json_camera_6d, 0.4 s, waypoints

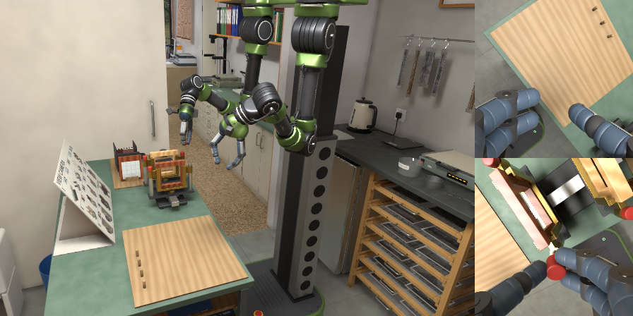R -216 -71 1371, -10 96 25, 7 -24 97, 7, tips 0 -14 145, 12 10 147, -12 12 147. L -41 13 1040, -27 93 26, -92 -33 20, 25, tips 0 22 145, 12 -21 147, -12 -21 147. Base. Camera 1605, 4 -93 -38
{"right": {"position": [-0.216, -0.071, 1.371], "rotation": [-0.992, -0.114, 0.048, 0.075, -0.244, 0.967], "gripper": 0.007, "thumb": [0.000, -0.014, 0.145], "index": [0.012, 0.010, 0.147], "middle": [-0.012, 0.012, 0.147]}, "left": {"position": [-0.041, 0.013, 1.040], "rotation": [-0.269, 0.190, -0.944, -0.924, -0.328, 0.198], "gripper": 0.025, "thumb": [0.000, 0.022, 0.145], "index": [0.012, -0.021, 0.147], "middle": [-0.012, -0.021, 0.147]}, "base": [0.000, 0.000, 0.000]}

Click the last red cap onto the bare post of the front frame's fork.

{"right": {"position": [-0.199, -0.005, 1.378], "rotation": [-0.995, 0.093, -0.022, -0.055, -0.376, 0.925], "gripper": 0.000, "thumb": [0.000, -0.005, 0.142], "index": [0.012, 0.003, 0.144], "middle": [-0.012, 0.005, 0.144]}, "left": {"position": [-0.041, 0.013, 1.040], "rotation": [-0.270, 0.190, -0.944, -0.923, -0.329, 0.197], "gripper": 0.025, "thumb": [0.000, 0.021, 0.145], "index": [0.012, -0.020, 0.147], "middle": [-0.012, -0.020, 0.147]}, "base": [0.000, 0.000, 0.000]}
